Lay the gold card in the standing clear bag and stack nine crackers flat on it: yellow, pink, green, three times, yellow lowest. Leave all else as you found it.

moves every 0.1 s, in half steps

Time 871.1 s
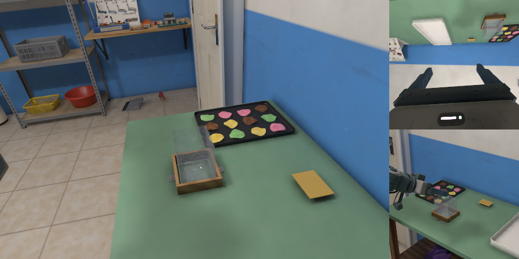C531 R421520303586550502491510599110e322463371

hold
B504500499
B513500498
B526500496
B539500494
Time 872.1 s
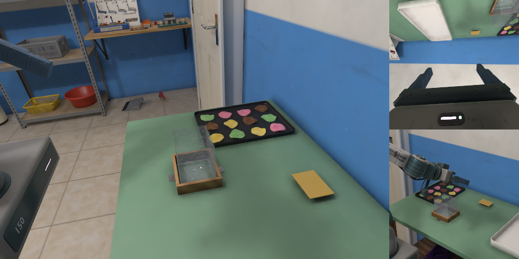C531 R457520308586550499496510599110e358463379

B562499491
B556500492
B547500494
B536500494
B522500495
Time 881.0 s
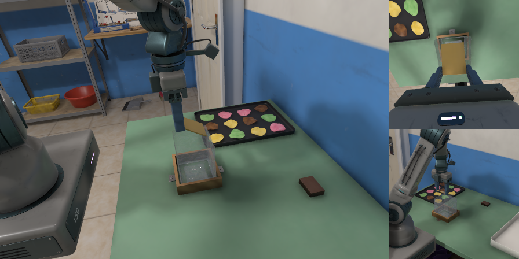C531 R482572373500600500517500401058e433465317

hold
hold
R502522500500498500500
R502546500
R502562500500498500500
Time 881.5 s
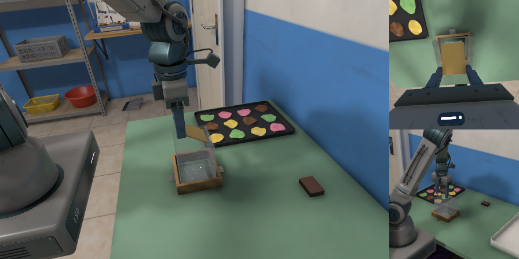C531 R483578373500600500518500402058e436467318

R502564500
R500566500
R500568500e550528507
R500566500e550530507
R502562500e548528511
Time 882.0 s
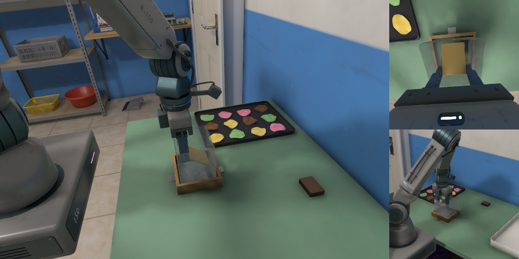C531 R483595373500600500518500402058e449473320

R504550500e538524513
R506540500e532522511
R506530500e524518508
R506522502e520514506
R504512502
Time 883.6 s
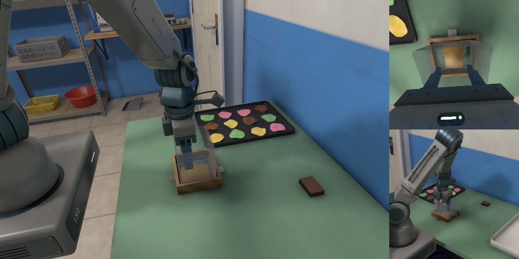C531 R484599373500600500518500402064e452475321

R502400504e434464483
R506398514e442468493
R517414536e474482510
R533442567e518502526
R547472587e555522541
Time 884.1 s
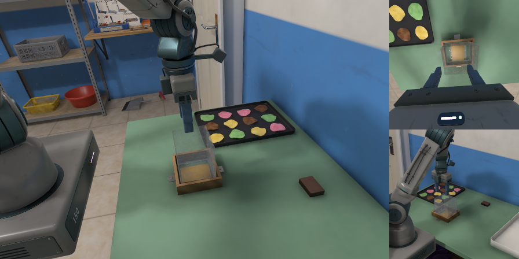C531 R488575380500600500518500402064e442469321

R550492595e571532549
R548510595e577540555
R549526591e579548559
R545548581e575554557
R537570569e569556555
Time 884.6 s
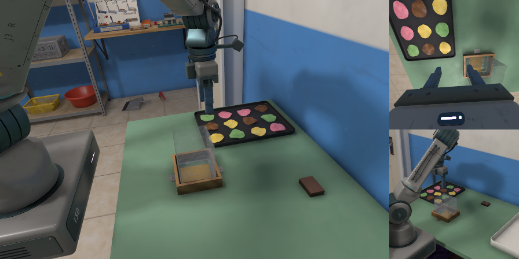C531 R500579403499600500518500402064e462480335

R527586550e561556549
R519596534e553556539
R512592518e542550529
R506580508e532542521
R502558504
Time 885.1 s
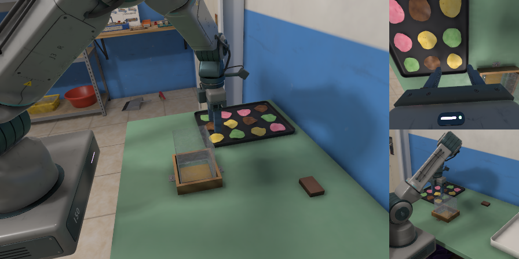C531 R505601412499600500518500402064e475493345

R500540500
R498522500
hold
hold
R500500498
hold
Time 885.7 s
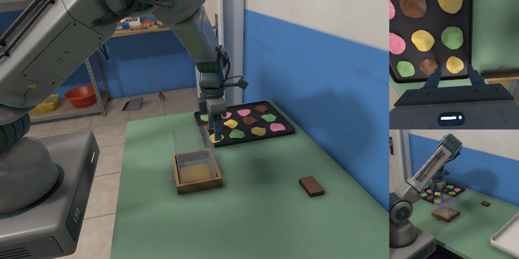C531 R504607412500600500518500402064e476496347

R502504498500500500494
R504510496
R504514496
R502516498
R500512500
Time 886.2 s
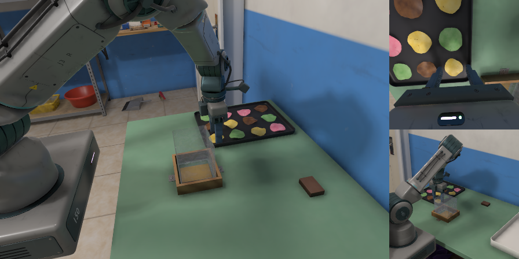C531 R505610411500600500518500402058e477497347

hold
hold
hold
R500500500500500500493
hold
hold
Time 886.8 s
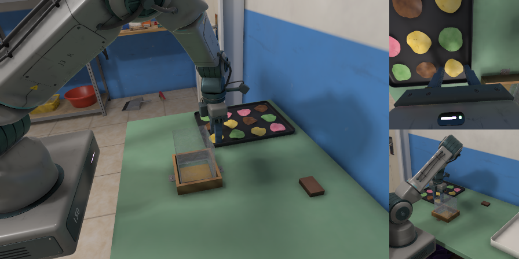C531 R505610411500600500518500402051e478498347

hold
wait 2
R500500500500500500497
hold
R498488500
R498466500
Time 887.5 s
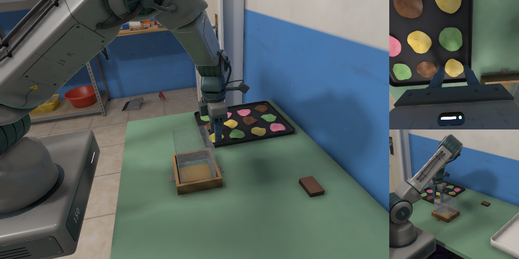C531 R505609411500600500518500402048e477497347

R498440496e478470482
R496418490e470458474
R492406480e461450465
R487402466e449442459
R477414448e441442451
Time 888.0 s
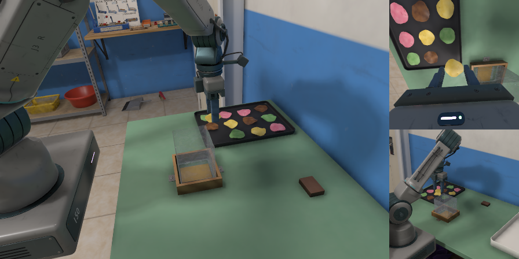C531 R503587406500600500518500402048e468486340

R469428429e435442443
R463448415e431448439
R462468407e429454439
R460486405e431464445
R461498409e437470451
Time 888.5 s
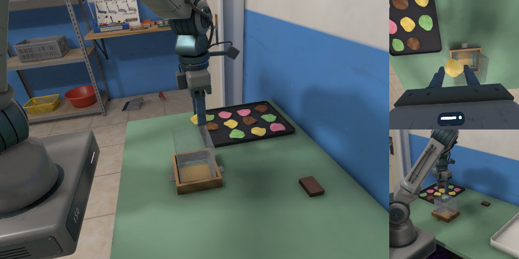C531 R493577384500600500518500402048e450473325

R467504423e449480461
R477506446
R487506468
R494502488
R498500496
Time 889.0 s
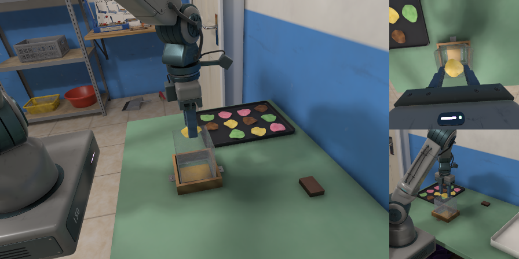C531 R489578374500600500518500402048e442470318

R500500500
hold
hold
hold
R500528500
R498558500
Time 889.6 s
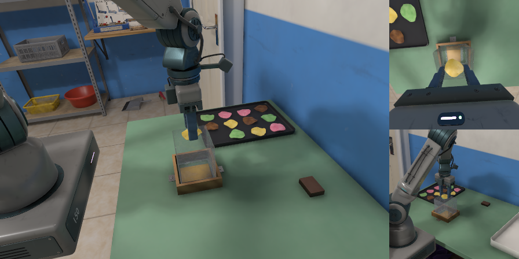C531 R489582374500600500518500402048e443470319

R498582500e554532507
R500588500e560538509
R500582500e556536511
R500570500e546530515
R498550500e532522511
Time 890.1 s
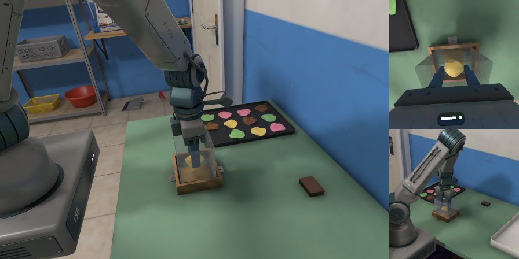C531 R489602374500600500518500402048e457479321

R500532498
R500514498
R500504500
hold
hold
hold
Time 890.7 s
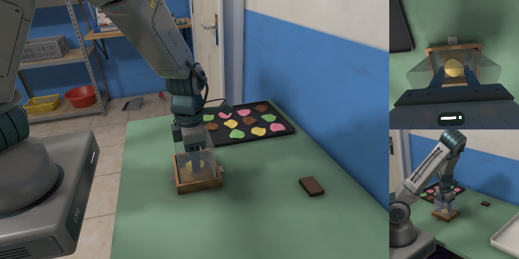C531 R489605374500600500518500402048e459481322

R500500500500500500509
hold
hold
hold
R500496500
R500474500
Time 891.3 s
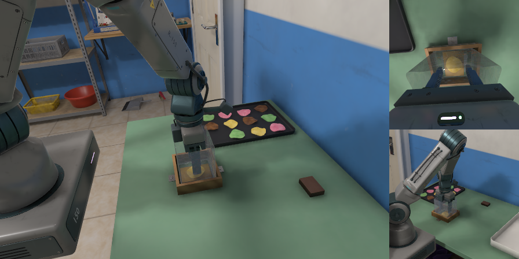C531 R489605374500600500518500402057e459481322

R500446500
R500418498e446462485
R500402502500498500500e438460483
R504398514500494500500e444466491
R510408530500488500500e464478501
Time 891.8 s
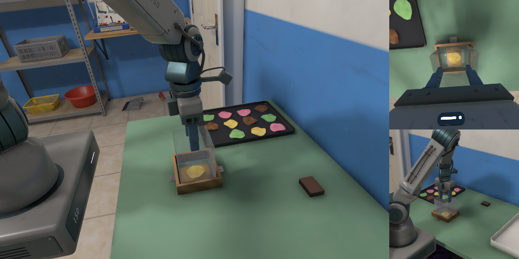C531 R489584375501600500520500402057e446472320

R521442560500478502500e512504516
R531478587500468502500e557528531
R538504603500462502500e581544543
R538510605500462500500e581548551
R536512603500462498500e575552557
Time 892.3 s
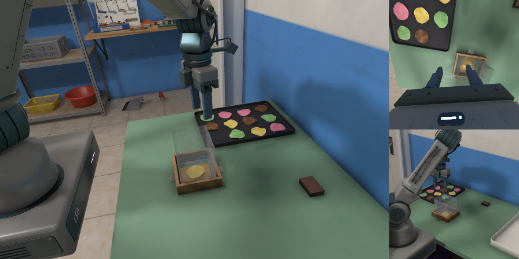C531 R497578396499600500545500411057e458478328

R536512603500462498500
R536516603500462500500
R536518601500462500500
R538524601500462500500
R536528599500462498500e549568577
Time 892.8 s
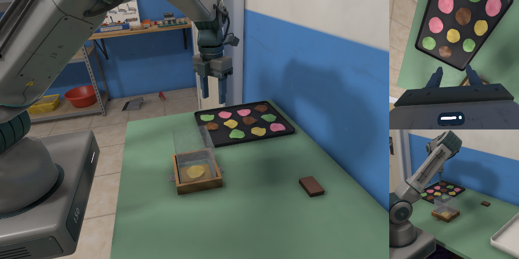C531 R506582422499600499573500431057e474493346

R534536597502464498500
R534546593502466498500
R531560583500470498500
R525572570500474500500
R517572546502482500500
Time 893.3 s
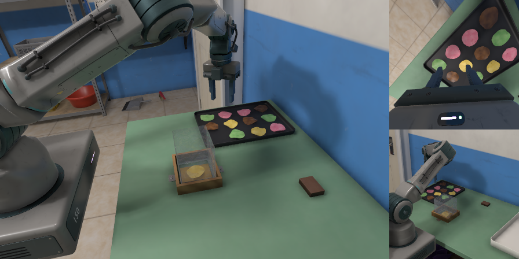C531 R514596444499600499589500455057e483511366

R512566522502490498500e514550524
R506548506
R502532502
R500514500
hold
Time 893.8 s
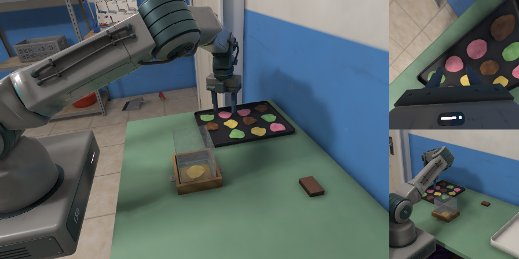C531 R515607448500600500591500459057e485519370

hold
hold
R502506502
R504514502
R504518502
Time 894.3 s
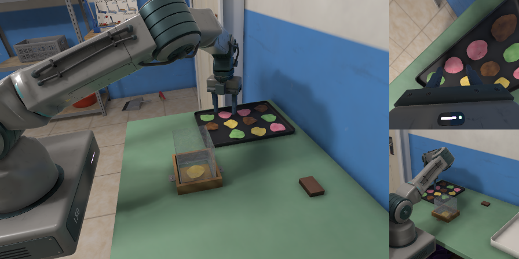C531 R516609448500600500591500459057e485520370

R502514500
R500508500
hold
hold
hold
R500500500500500500494
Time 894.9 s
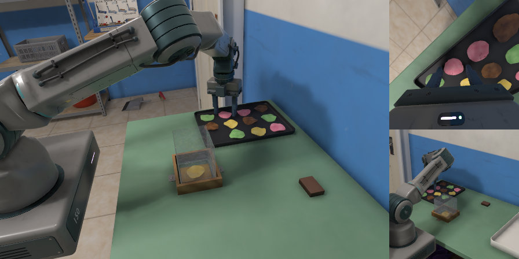C531 R516610448500600500591500459057e485521371

hold
hold
hold
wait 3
R500498498500500500497
hold
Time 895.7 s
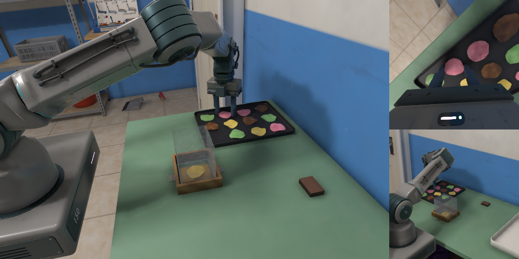C531 R516610448500600500591500459048e485521371

hold
hold
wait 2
R500478500500502500500
R498454498500504500500
R494426490500508500500e490458482
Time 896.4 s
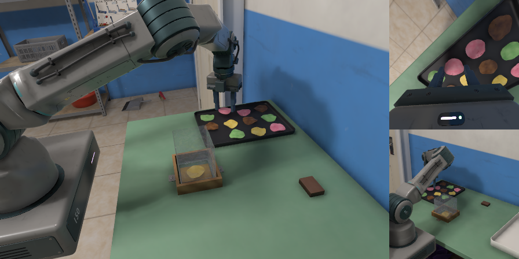C531 R516604447500600500590500457048e484518370

R490414476500510500500e489448468
R485412456500514500500e485436450
R477420438500516500500
R473434422500518500500
R469450411500518502500
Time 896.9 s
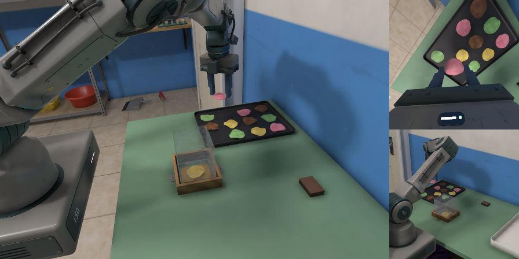C531 R511584433501600500584499445048e479502357

R466464403500516502500e467442413
R464472399500514502500e463446413
R462482397498514502500e457450415
R464488397500516502500e453452419
R464494397500514502500e449456423
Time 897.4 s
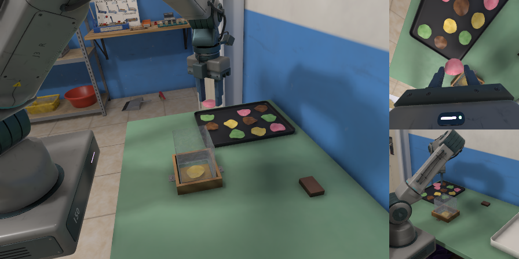C531 R502579407500600500575500434048e469487335

R464496395500514500500e445460425
R462500397498512500500e441464429
R462500399498512502500e437466433
R466500403500512502500e437470441
R469500411500512500500e441474447
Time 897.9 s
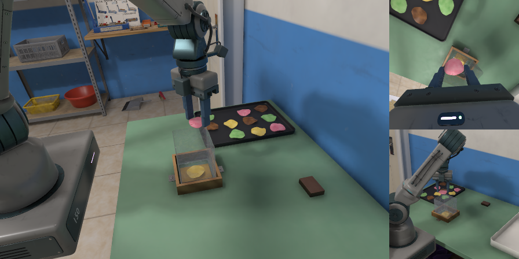C531 R492578382500600500568500426048e453478317

R475500434500508500500
R483500456500506502500
R492500478
hold
hold
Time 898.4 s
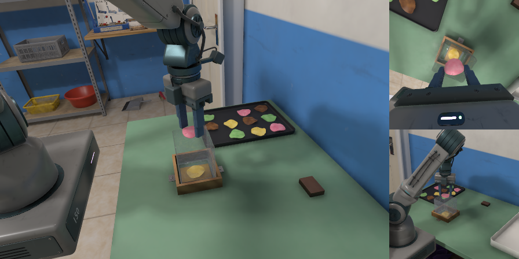C531 R489578373500600500565500424048e446475311

hold
hold
R500528500
R498558500
R498582502
R500588502e552536513
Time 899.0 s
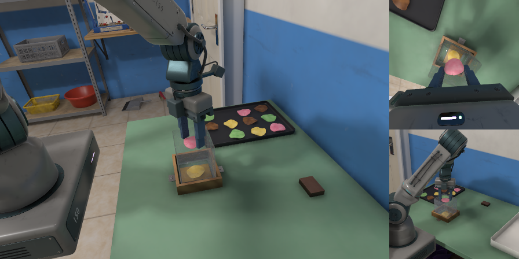C531 R489588374499600500565500424048e452478313

R500582500e550538511
R500568500e542532511
R500548500500500498500e530522510
R500532500e520516508
R500516498
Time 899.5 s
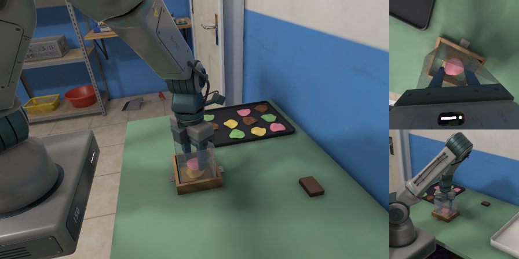C531 R489604374500600500565500424048e462486315

hold
hold
hold
R500500500500500500509
hold
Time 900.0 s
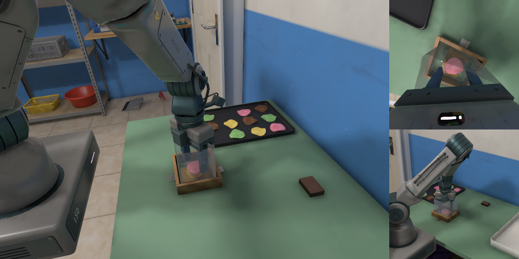C531 R489605374500600500565500424057e462486315

hold
hold
R500496500
R500474500
R500448500
R500422500e452464487
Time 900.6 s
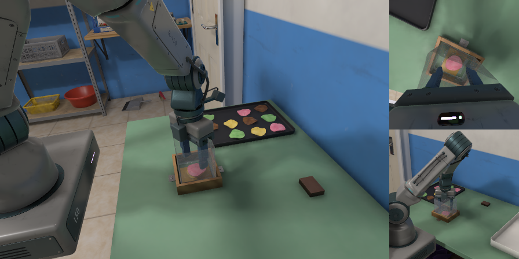C531 R489600374500600500565500424057e458483314

R500406502e446462485
R506400510e450466489
R516408522500496500500e468476501
R537442547500490502500e514504518
R557480567500486502500e557528537
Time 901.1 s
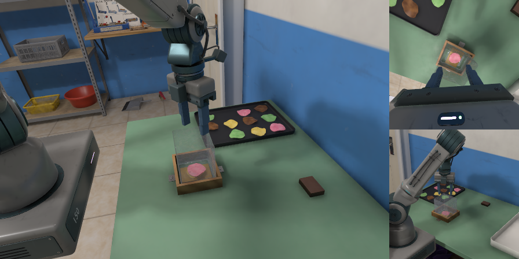C531 R493578378501600500567500426057e450477314

R569510581500486502500e581546549
R569520581500486500500e581552555
R567528579500484498500e577558557
R567536577500484498500e571560561
R563546575500486498500e567564563
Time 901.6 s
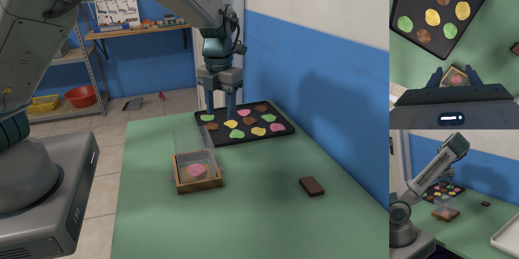C531 R510583398499600500577500436057e470490328

R559554571500488498500
R551566561500488498500
R543576549500490498500
R528574530
R514566516e524546518
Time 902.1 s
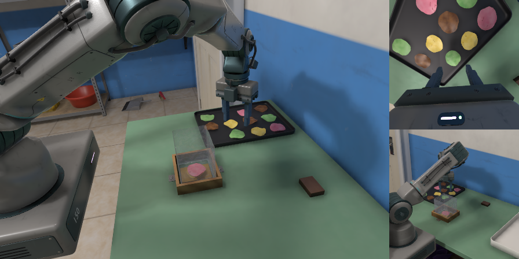C531 R522600413499600499582500443057e482506342

R506546504502498498500
R502532500
R500514500500500500500
hold
R500500500
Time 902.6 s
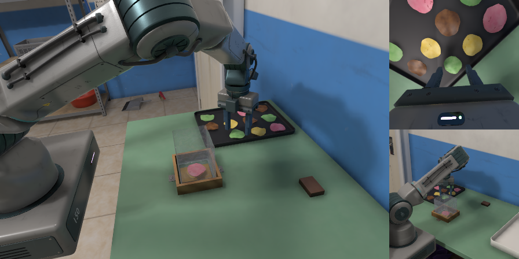C531 R522607413500600500582500443057e485511343

R500500498
hold
hold
R498506504
R496512506
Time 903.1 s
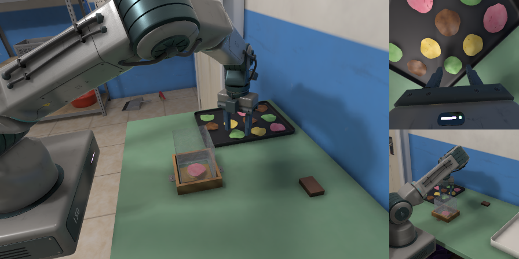C531 R522608414500600500582500443057e485511343

R498516506
R500514502
R500510500
hold
hold
hold
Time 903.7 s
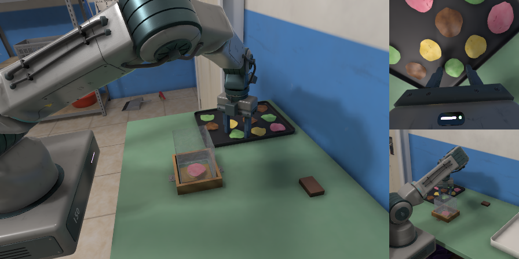C531 R522611414500600500582500443057e485513344

R500500500500500500493
hold
hold
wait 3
R500498500500500500497
hold
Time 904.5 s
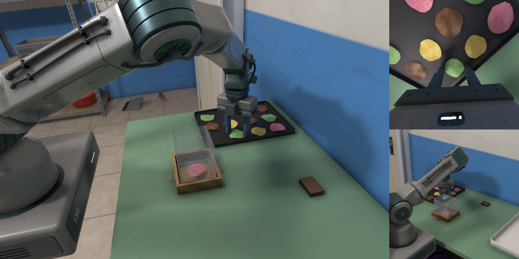C531 R522611414500600500582500443048e485513344

R500488498
R500468498
R496444496500502500500
R492422492500506500500e478456482
R482412480500508500500e470446470
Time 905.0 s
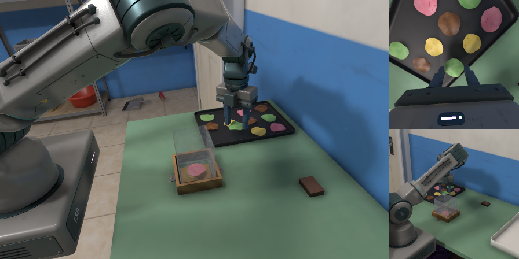C531 R521600413500600500581500442048e482506342

R473412464500510500500e463438459
R461422449500512500500e453434449
R451434439500512500500
R443450429500512502500
R439464423500514502500
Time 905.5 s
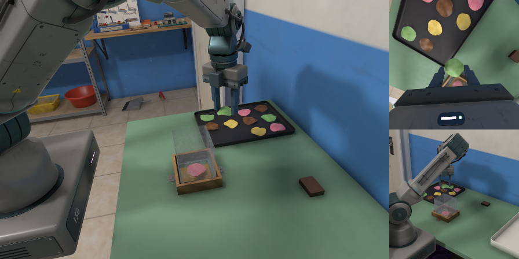C531 R511581400501600500575500434048e470490329

R435478419500514502500e433448437
R433488417500512500500e431454439
R437494421500512500500e431460445
R443498427500512502500
R453502439500508502500
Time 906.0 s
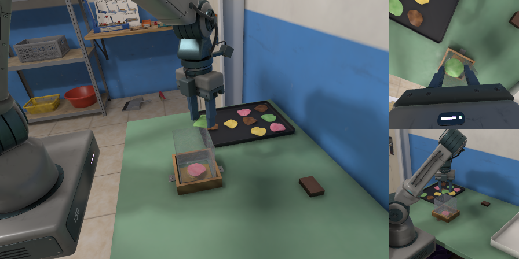C531 R495578380501600500567500426048e452478315

R465504453500506502500
R478502474
R490500490
hold
hold
